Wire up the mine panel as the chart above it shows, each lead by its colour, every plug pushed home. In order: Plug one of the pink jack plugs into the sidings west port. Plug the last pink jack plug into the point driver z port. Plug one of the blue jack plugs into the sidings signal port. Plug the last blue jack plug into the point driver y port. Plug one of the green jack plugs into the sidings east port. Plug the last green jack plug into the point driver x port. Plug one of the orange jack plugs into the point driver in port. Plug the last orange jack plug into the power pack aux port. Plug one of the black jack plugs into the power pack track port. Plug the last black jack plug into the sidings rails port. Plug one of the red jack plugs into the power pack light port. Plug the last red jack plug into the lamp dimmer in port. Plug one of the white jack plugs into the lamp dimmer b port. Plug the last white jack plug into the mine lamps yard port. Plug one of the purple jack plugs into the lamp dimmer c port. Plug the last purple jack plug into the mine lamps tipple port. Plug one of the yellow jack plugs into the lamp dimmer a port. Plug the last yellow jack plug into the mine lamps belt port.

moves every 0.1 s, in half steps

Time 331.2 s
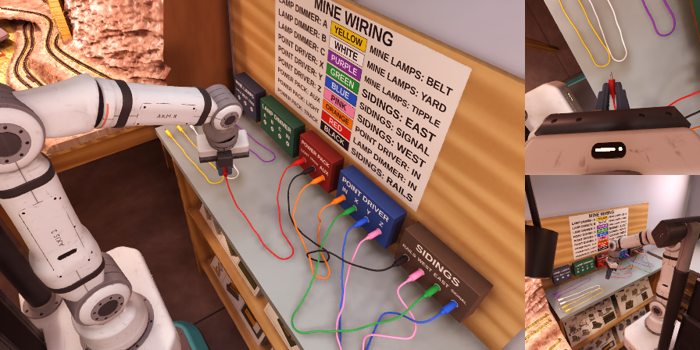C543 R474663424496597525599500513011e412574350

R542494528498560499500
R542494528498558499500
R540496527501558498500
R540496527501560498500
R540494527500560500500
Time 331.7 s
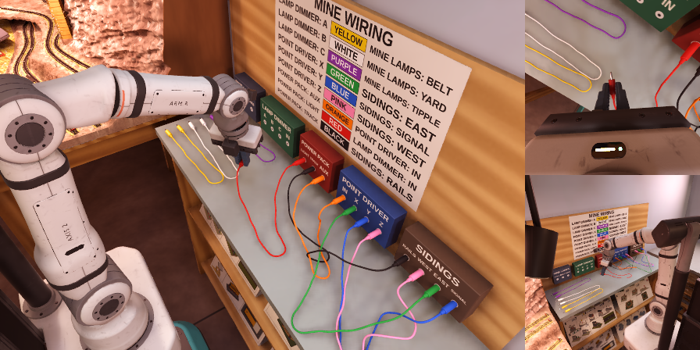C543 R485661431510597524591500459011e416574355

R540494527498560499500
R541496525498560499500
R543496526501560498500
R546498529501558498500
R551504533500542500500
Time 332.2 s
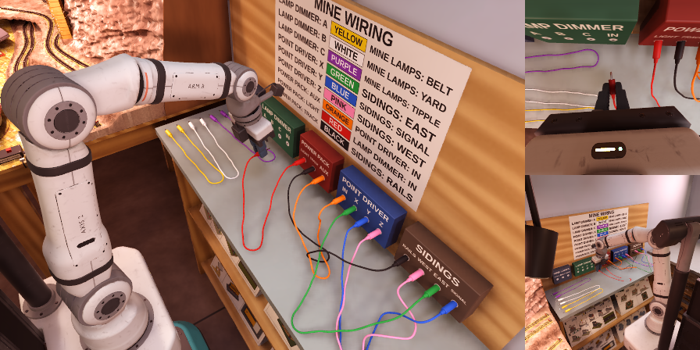C543 R497660438521597515558500419011e424575363

R554510535500526500500
R544510528
R526506516501504498500
R509502505
hold
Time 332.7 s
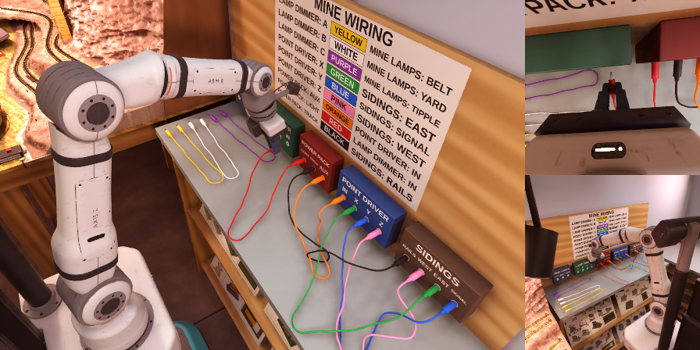C543 R505662443522597513551500414011e431578371

hold
hold
R505498504
R511498506
R512500507
R514500508
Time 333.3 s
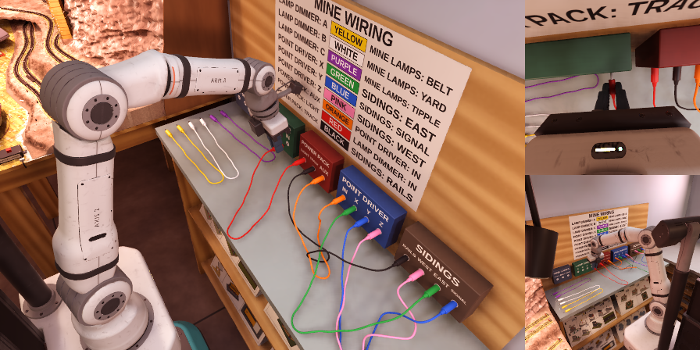C543 R506662444522597514552500414011e432578372

R515500510
R520500511
R521500512
R521500512
R517500511
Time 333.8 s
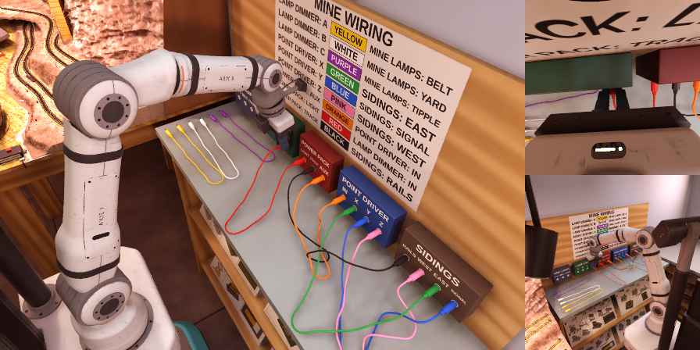C543 R510662446521597513552500414011e436580375

hold
hold
R506500502
R498500499
R497500498
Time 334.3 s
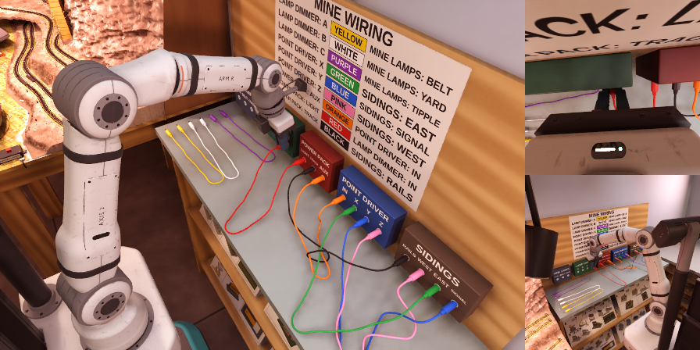C543 R510662446522597514552500414011e435579374

hold
hold
R500500500500500500500
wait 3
R498500499500500500514
R498500499500500500510
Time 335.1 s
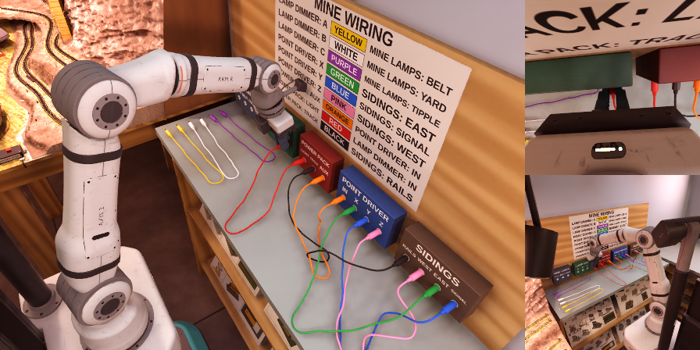C543 R510662446523596514552500414011e435579374

hold
R500498500
hold
hold
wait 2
R494492495
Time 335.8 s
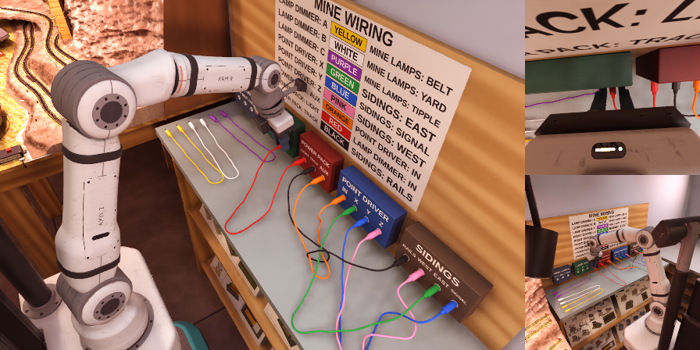C543 R510662446522596514552500414021e435579374

R485480493499500502500
R469462494499494502500
R458452502500486500500
R442464528500468500500
R430488559500452500500
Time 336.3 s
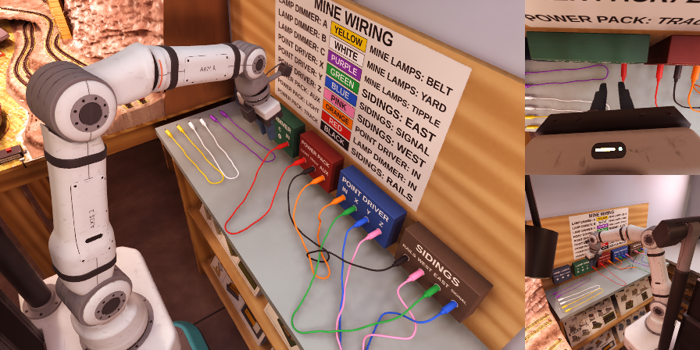C543 R500653447521597516561500421021e429577370

R426502574500442500500
R425502575500440500500
R425502575502440501500
R425504575500440503500
R425502575500440503500
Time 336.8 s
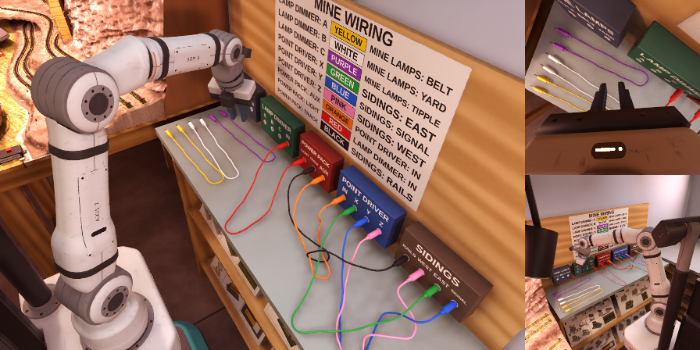C543 R478654469508597524595500469021e427578376

R425500575502440501500
R425502575502440501500
R426502574502440501500
R425502575500442500500
R426506574500442500500
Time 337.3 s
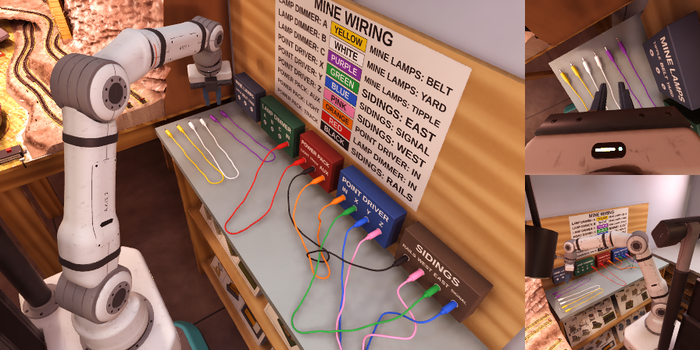C543 R460654487496597525598500518021e428582388

R433526565502448501500
R448550553502458501500
R469564532502476501500
R487568513502490501500
R498552499
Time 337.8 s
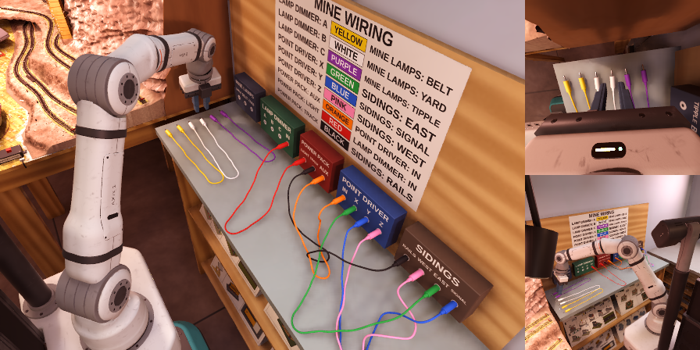C543 R449669499488597522588500548021e428588400

R501534498
R501514498
R501504498
hold
hold
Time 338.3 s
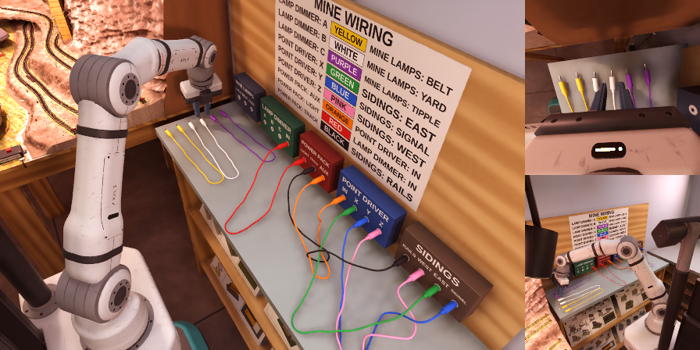C543 R449672499488597523588500548021e428589400

R500508500
R500516500
R499530502
R499538502
R500532500
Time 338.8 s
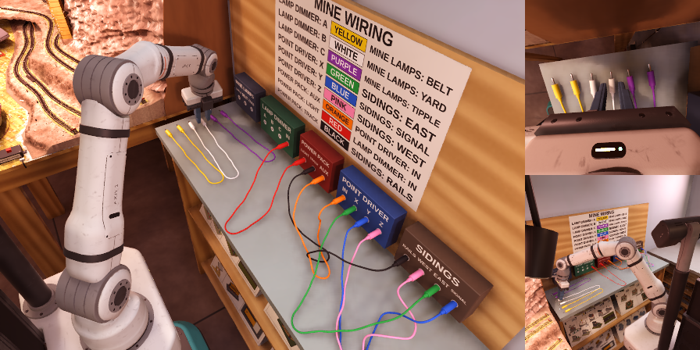C543 R449678499488597523588500548021e429590402

R498522499
hold
R500504500
hold
R500500500500500500479
hold
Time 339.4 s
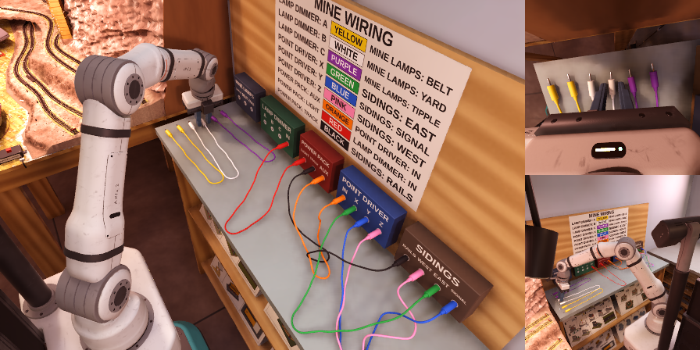C543 R449681499488597523588500548019e429590403

hold
hold
hold
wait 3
R500486500
R500468500
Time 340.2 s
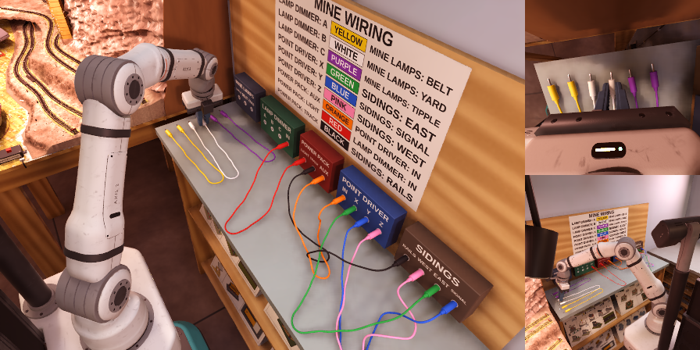C543 R449680499488597523588500548011e429590403

R501440498
R502420497500502500500
R512412489500512500500
R521422476500526500500
R535454459500542500500
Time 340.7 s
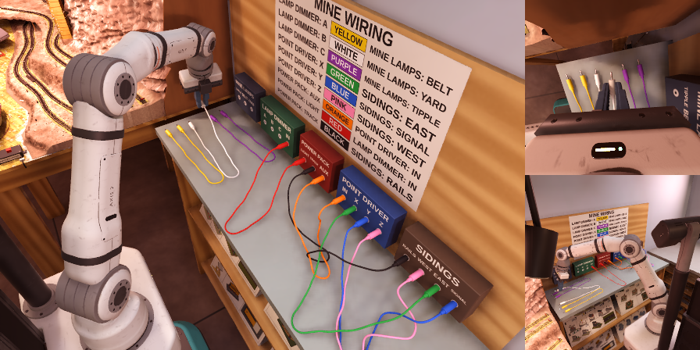C543 R451661496490597524592500539011e428586396

R545484446498552499500
R552500441498558499500
R553502440498560499500
R553502440500560500500
R553502440500558500500
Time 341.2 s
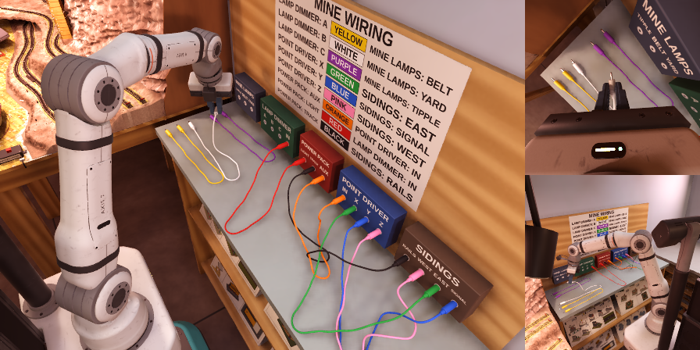C543 R464659481503597526599500488011e426580383

R553500440498558499500
R553500440498560499500
R552502441498560499500
R552502441498560499500
R553502440498560499500
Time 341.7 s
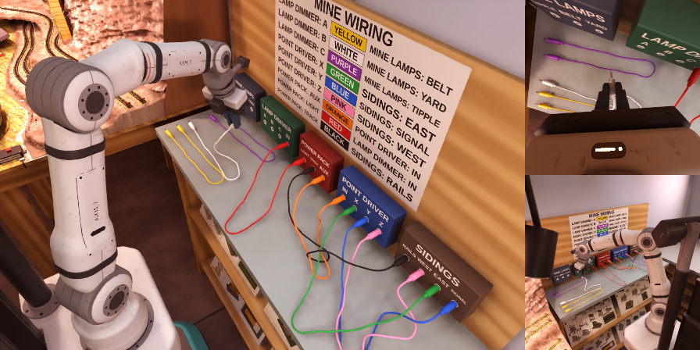C543 R478660465516597520579500438011e426578375

R555502444500556500500
R562508467500544500500
R563514494498530499500
R549514509498516499500
R528508510
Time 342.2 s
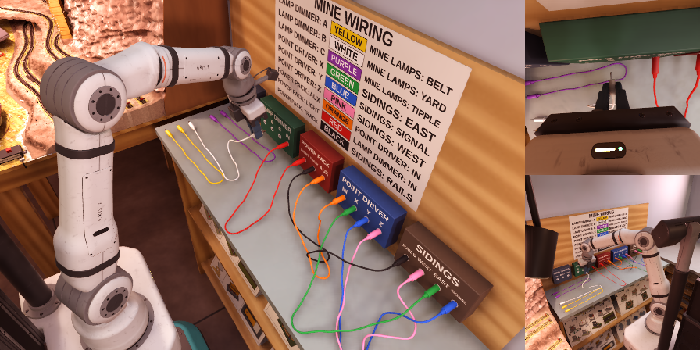C543 R493662459522597513552500415011e430579377

R511502506
hold
R500498500
hold
hold
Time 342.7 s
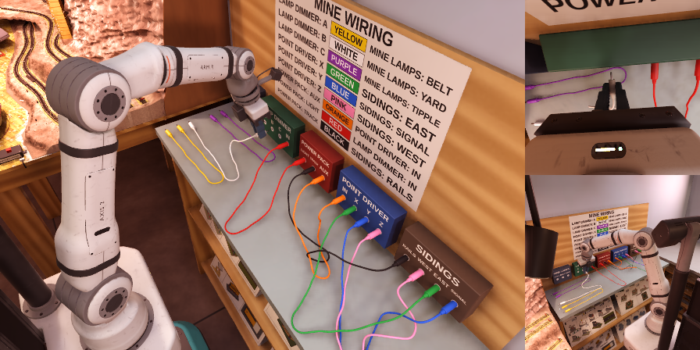C543 R495662460522597513552500415011e431580378

R503498502
R508498506
R512498507
R514500508
R515500510
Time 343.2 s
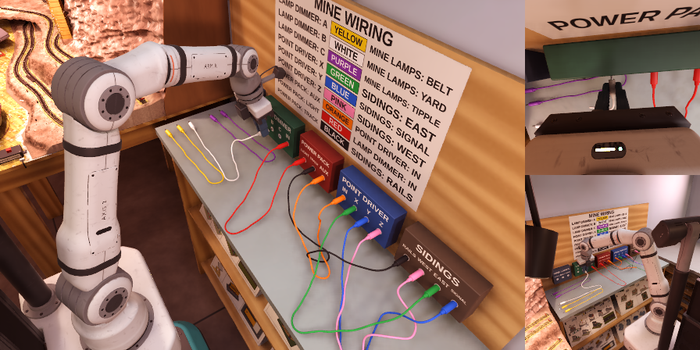C543 R497662461522597513552500415011e433580380

R518500512
R521500512
R521500512
R518500509
hold
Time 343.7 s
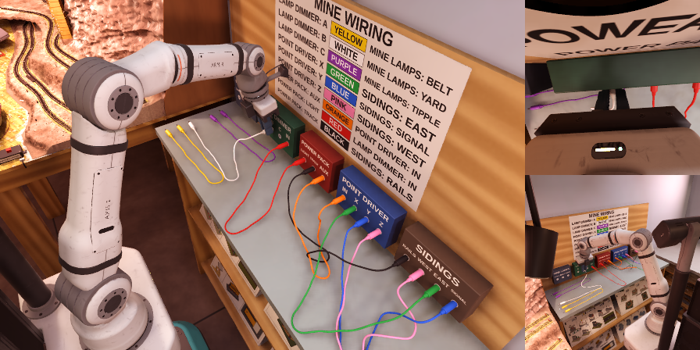C543 R500662463521597513552500415011e435582383

hold
R506500502
R498500499
R497500498
hold
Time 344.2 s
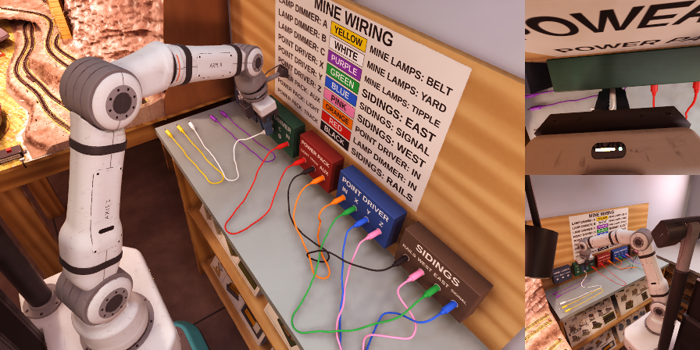C543 R500662463522597514552500415011e434581381

hold
R500500500500500500500
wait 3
R500500500500500500514
R498500499500500500510
hold
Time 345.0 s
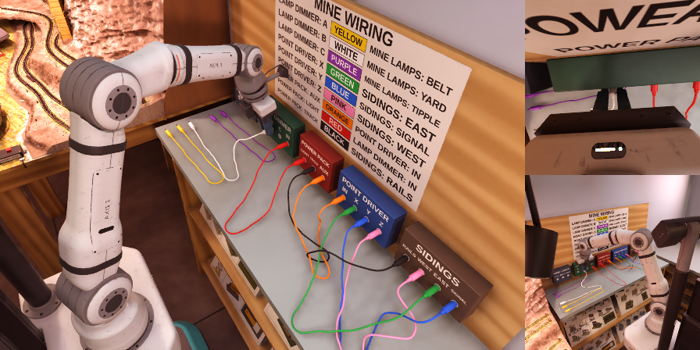C543 R500662463522597514552500415014e434581381

R500498500
hold
R500500500
hold
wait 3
R494490495
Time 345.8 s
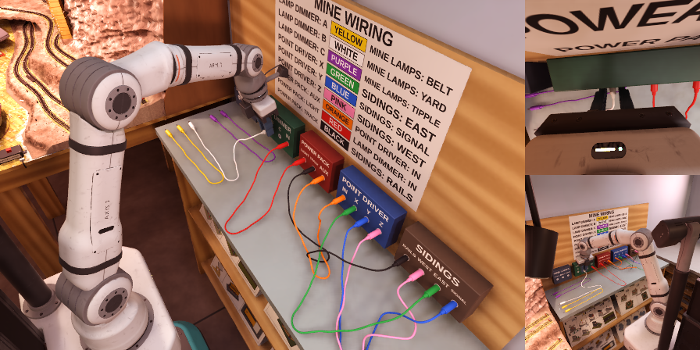C543 R500662463522597514552500415021e434581381

R486480492
R472462490500494500500
R458452495500486500500
R440466514499468502500
R431490535499452502500
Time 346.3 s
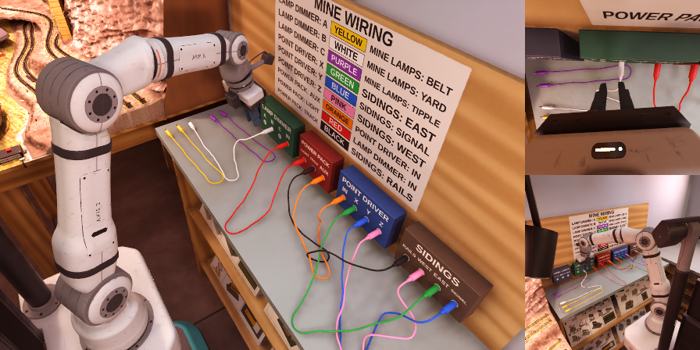C543 R489653463519597517566500425021e429579376

R429504548500442500500
R427504547502440501500
R427502547502440501500
R426504548500442500500
R426504548500442500500
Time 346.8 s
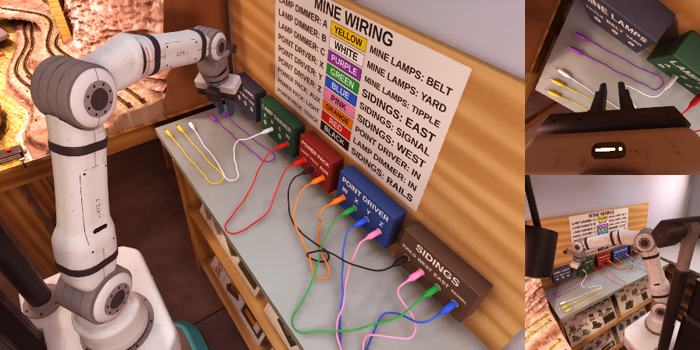C543 R469655476509597524595499470021e426579379

R427504547500440503500
R427506547500440503500
R427506547502440501500
R426504548502440501500
R428506545502442501500
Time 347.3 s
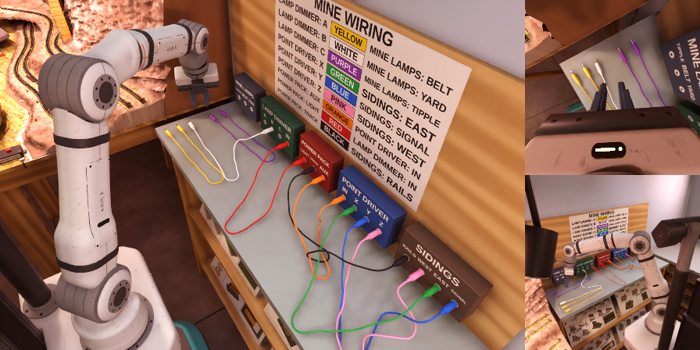C543 R450656489494597525597500524021e424581386

R438518540500450500500
R449528531500460500500
R469532519500476503500
R488524508502490501500
R500514500
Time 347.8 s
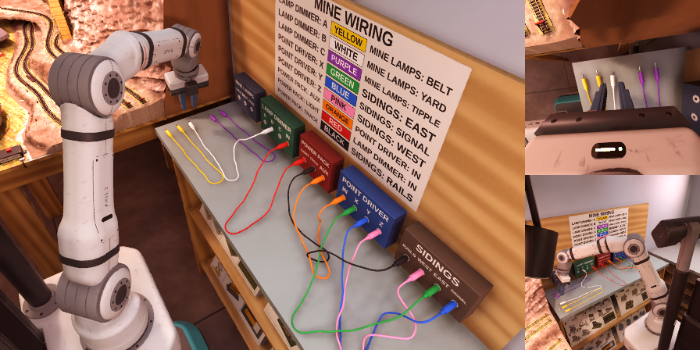C543 R440663494488597523588500548021e424584394

R500504500500500500500
hold
hold
R500508497
R501520498
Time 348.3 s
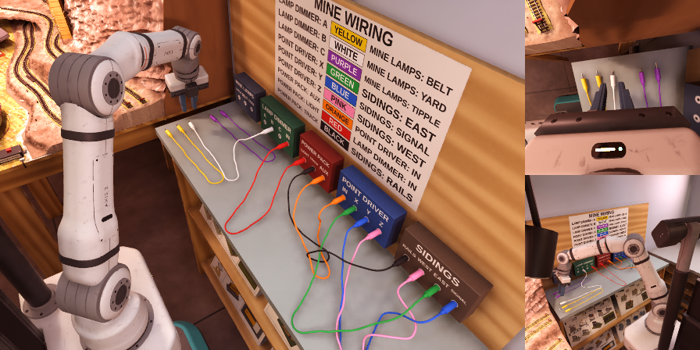C543 R440664494488597523588500548021e424584394

R500538500
R499552502
R499560502
R500558500
R498544499
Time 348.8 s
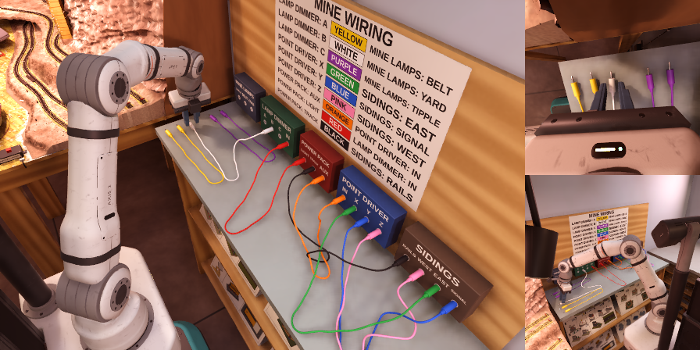C543 R440678494488597523588500548021e425586397

R498526499
R500512500
hold
hold
R500500500500500500479
R500500500
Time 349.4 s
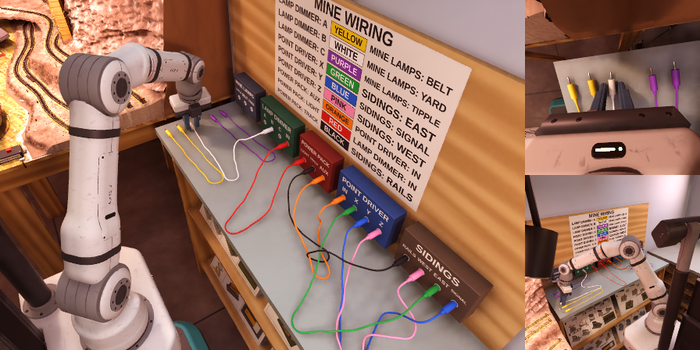C543 R440680494488597523588500548021e425587399

hold
hold
hold
hold
R500488500
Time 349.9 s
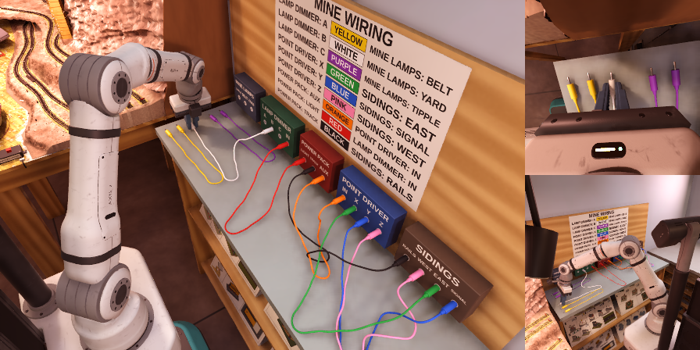C543 R440680494488597523588500548011e425587399

R500474500
R498452499
R501436498500504500500
R512430494500518500500
R526440487500534500500
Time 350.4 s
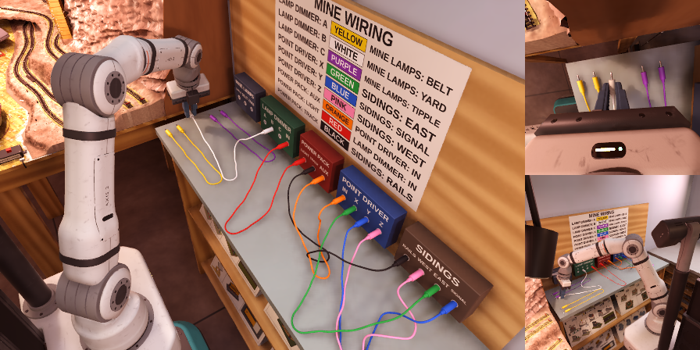C543 R441668494489597524590500543011e424585394

R536462483500548500500
R541482481498556499500
R543494481498560499500
R545494479500560500500
R545494479500560500500
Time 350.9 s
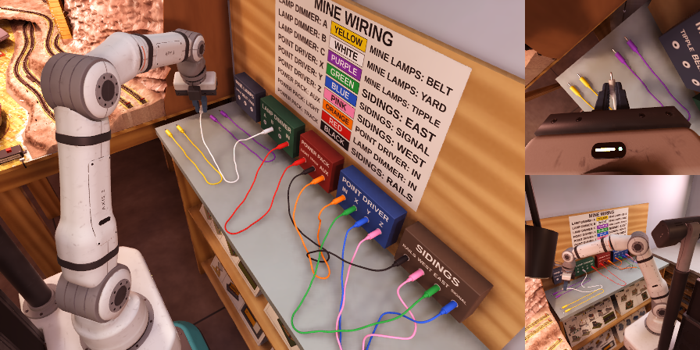C543 R452662489501597526600500494011e424582388

R545494479498558499500
R543496481498558499500
R545494479501560498500
R543494478501560498500
R543494478498560499500
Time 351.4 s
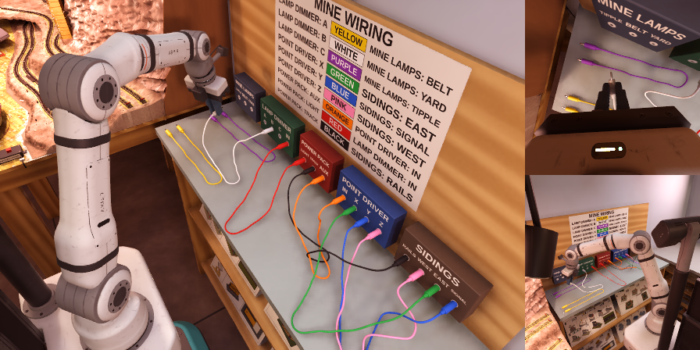C543 R464660483515596522582500443011e425581386

R546496483498560499500
R553500488500556500500
R554506502500538500500
R552510515500520500500
R538510517498508499500
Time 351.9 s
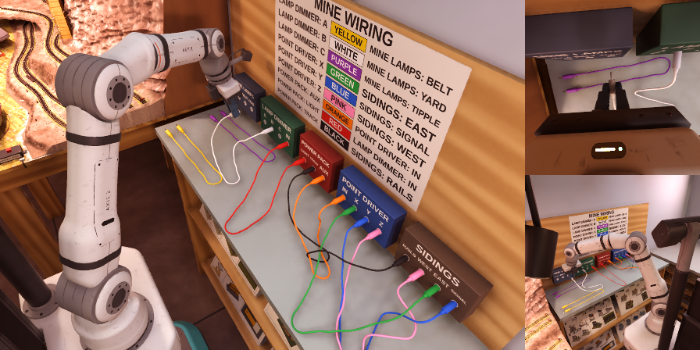C543 R477661483521597514553500415011e429584391

R520506511
R506500505
R502500501
hold
hold
hold
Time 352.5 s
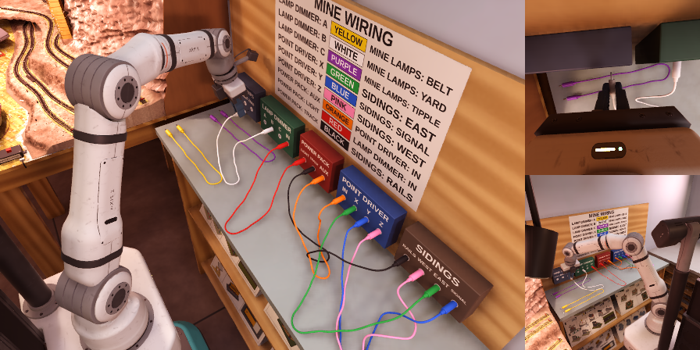C543 R480662484522597513552500415011e431585393

R505500504
R511500506
R514500508
R514500508
R515500510
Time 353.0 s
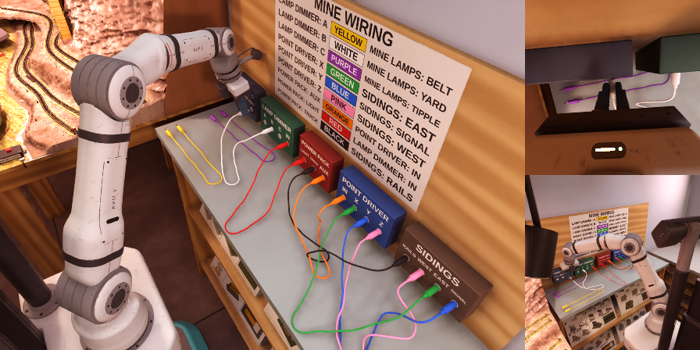C543 R483662486522597513552500415011e432586395

R518500509
R521500512
R521500512
R518500512
hold
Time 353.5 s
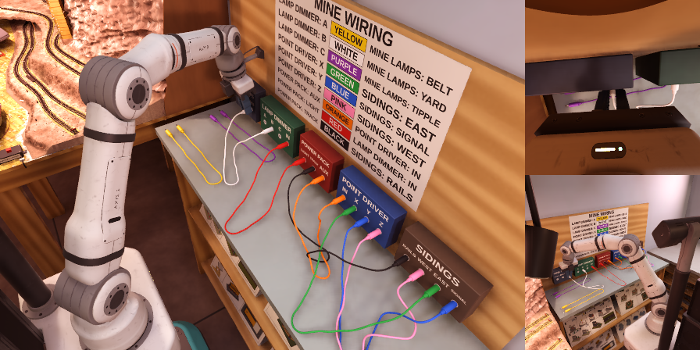C543 R485662487520597512552499415011e434588398

R514502508
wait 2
R506502502
R500502500
R498502499
hold
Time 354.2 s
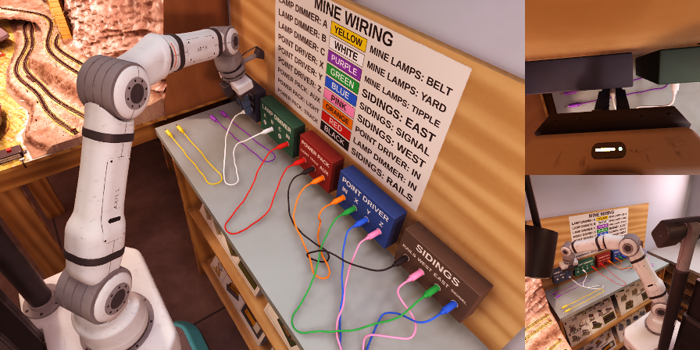C543 R485662487522597513552500415011e433587396

hold
R498500499500500500514
R498500499500500500511
hold
R498500499
hold
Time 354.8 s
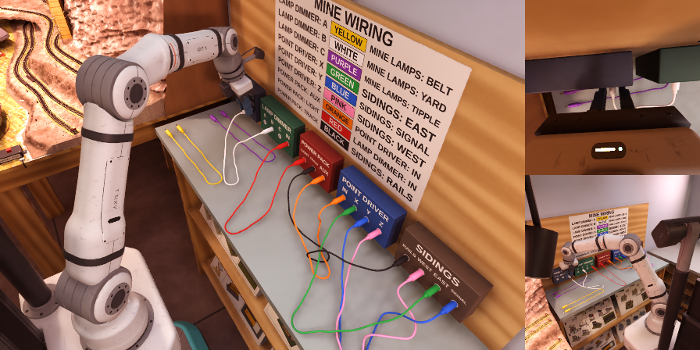C543 R484662487522597513552500415022e433587396

hold
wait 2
R495492496
R489482494
R479464491500498500500
R472454490500492500500
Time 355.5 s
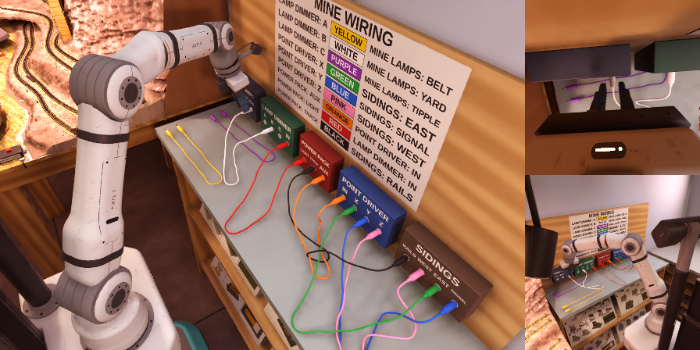C543 R481657486522597514553500415022e432586394

R467464499502472501500
R469484514500452503500
R471496523499442502500
R471500523500440500500
R471500523500440500500
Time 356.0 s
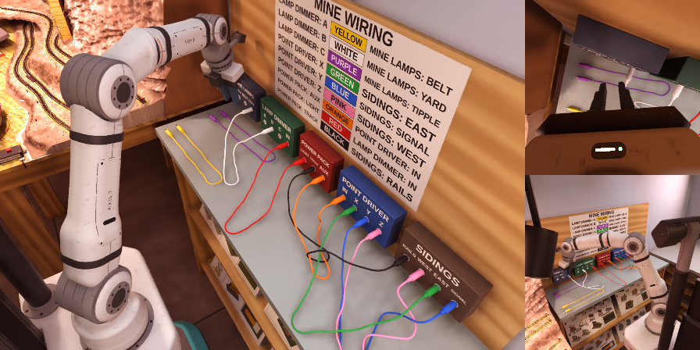C543 R473653489514597522585500448022e430584392

R471500523502440501500
R472502526502440501500
R471500523502440501500
R471500523500440500500
R473502524500442500500
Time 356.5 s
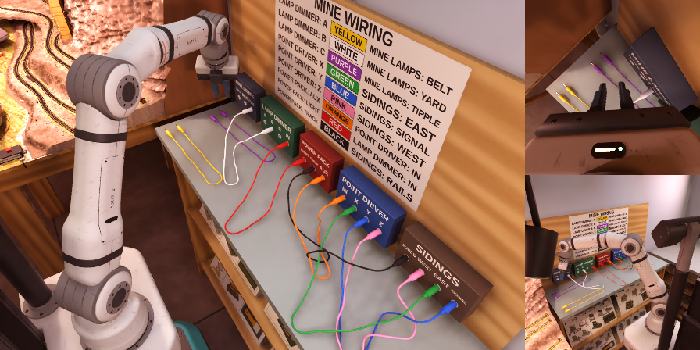C543 R467654495502597526600500495022e430586395

R473500524500442500500
R471500523499440502500
R471500523500440503500
R474504523502442501500
R477516520502452501500
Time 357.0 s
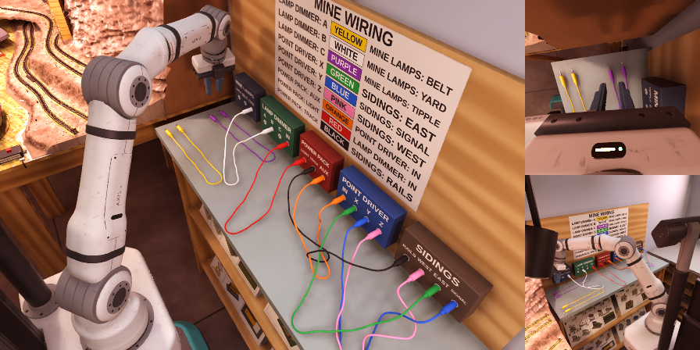C543 R459654502487597522586500551022e432590402

R480528515500462500500
R491530508500478500500
R496524502
R498512499
hold
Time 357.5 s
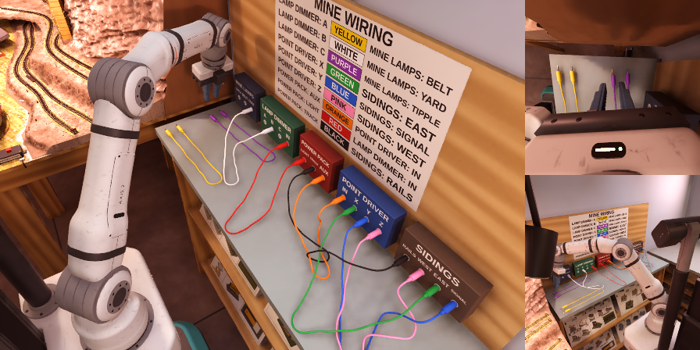C543 R457660504484597520578500562022e433593405

hold
R501506498
R500514500
R500528500
R500540500
R500554500
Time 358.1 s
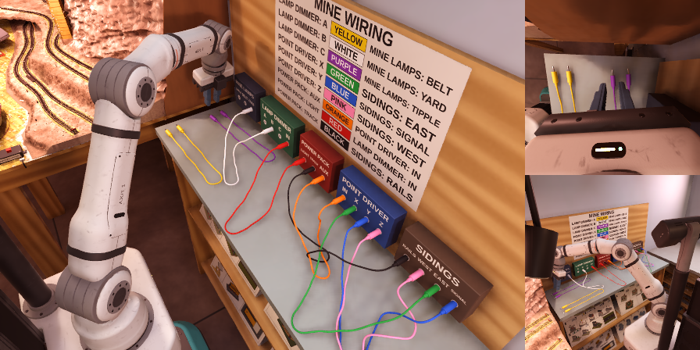C543 R457666504484597520578500562022e433593406

R500562500
R499558502
R500546500
R500532500
R500520500
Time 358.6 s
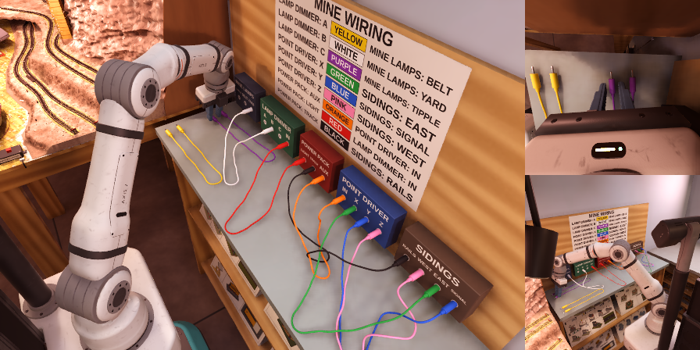C543 R457679504484597520578500562022e434596409

hold
hold
R500500500
R500500500500500500478
hold
hold
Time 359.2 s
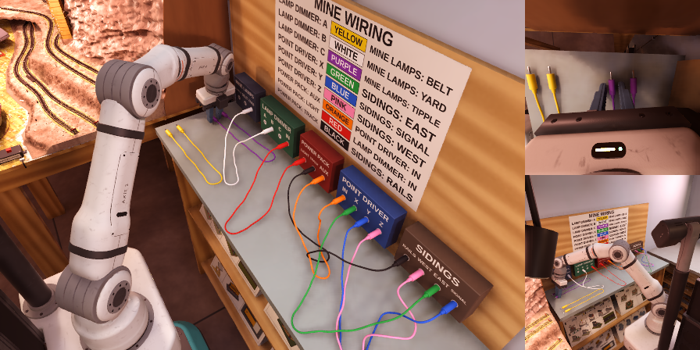C543 R457680504484597520578500562018e434596409

hold
hold
hold
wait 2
R500486500
R500470500
